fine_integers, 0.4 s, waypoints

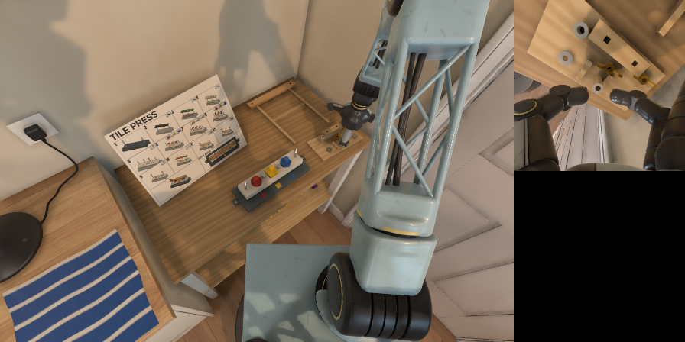R 664 -134 854, 5 -2 -100, 92 -38 6, 28, tips 0 -27 157, 30 123 159, 0 25 160, -30 125 157. Base. Head 1 59. Camera 8 205 1646, 52 1 -85, 2 -100 0
66406,-13360,85434,25724,17239,533,2839,0,-2679,15744,3034,12271,15884,0,2490,16008,-3034,12490,15681,0,0,0,225,10227

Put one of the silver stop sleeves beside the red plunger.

66450,-13484,82529,25726,17237,539,2837,0,-2666,15751,3034,12509,15706,0,2495,16000,-3034,12498,15707,24,2,-3,222,10253
